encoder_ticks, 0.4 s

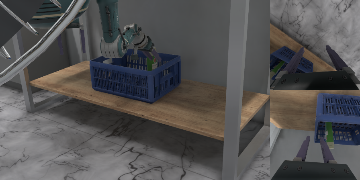R joints -3 -1 25 102 -16 -56 24, 345 -413 224, 50 -50 -71, 71 71 0, 36. L joints 69 1 -87 100 70 -96 98, 237 -47 323, 0 0 -100, 0 100 0, 80. Torso joints 201. Camera -1145 -139 682, 92 -11 -38, -14 -99 -6
2010,2033,2335,3205,1862,1411,2319,36,2836,2055,1055,3189,2845,956,3165,80,201

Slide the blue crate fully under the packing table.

1968,1998,2323,3295,1848,1373,2312,36,2836,2055,1055,3191,2844,956,3166,80,201
